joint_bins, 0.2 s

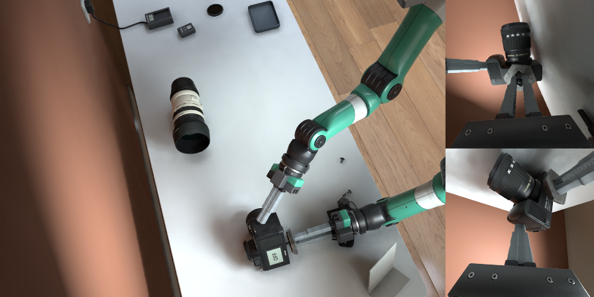R joints -22 36 62 9 -45 -12, 579 67 148, 69 41 -59, -51 86 0, 0. L joints -19 16 33 -152 -44 -124, 503 110 60, 100 0 0, 0 23 -97, 12. Torso joints 343. Base. Camera 664 862 1562, -3 -59 -81, -96 25 -15

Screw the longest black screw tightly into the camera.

128 128 128 128 128 128 0 128 128 128 128 128 128 0 128 128 128 128
